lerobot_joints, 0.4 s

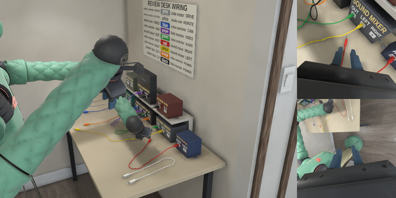R joints 115 100 -79 117 -48 105 -155, 437 -566 546, 8 52 -85, 16 -85 -50, 30. L joints 84 9 -109 93 -132 101 132, 788 -78 72, 52 48 -71, 67 -74 0, 25. Torso joints 711. Base. Camera 199 -1352 890, 40 83 -39, 90 -44 -1
{"right_j1.pos": 115.5, "right_j2.pos": 99.9, "right_j3.pos": -78.8, "right_j4.pos": 117.3, "right_j5.pos": -48.2, "right_j6.pos": 104.7, "right_j7.pos": -154.8, "right_grip.pos": 27, "left_j1.pos": 84.0, "left_j2.pos": 9.3, "left_j3.pos": -108.6, "left_j4.pos": 93.4, "left_j5.pos": -131.8, "left_j6.pos": 100.7, "left_j7.pos": 131.6, "left_grip.pos": 23, "t1.pos": 711.5, "forward.pos": 0.0, "left.pos": 0.0, "turn_left.pos": 0.0}

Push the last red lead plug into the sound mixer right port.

{"right_j1.pos": 115.4, "right_j2.pos": 100.0, "right_j3.pos": -78.8, "right_j4.pos": 117.3, "right_j5.pos": -48.2, "right_j6.pos": 104.7, "right_j7.pos": -154.8, "right_grip.pos": 27, "left_j1.pos": 82.2, "left_j2.pos": 10.9, "left_j3.pos": -110.2, "left_j4.pos": 89.1, "left_j5.pos": -134.1, "left_j6.pos": 96.3, "left_j7.pos": 129.4, "left_grip.pos": 23, "t1.pos": 711.5, "forward.pos": 0.0, "left.pos": 0.0, "turn_left.pos": 0.0}
